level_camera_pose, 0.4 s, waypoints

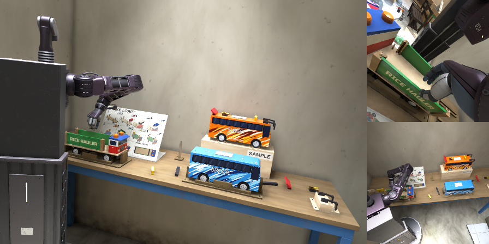R -485 416 1555, -8 100 0, -29 -3 -96, 20, tips 13 23 104, 20 56 106, 5 56 105, -8 34 54, -18 33 49. Base. Camera 1358, 2 20 98, 99 -11 0
R379604639492600500471497404020t500500500i500500500m500500500r500500500l500500500 B500500500

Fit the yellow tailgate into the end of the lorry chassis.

R378603639492600499471497404022t499498500i500502500m500502500r500500501
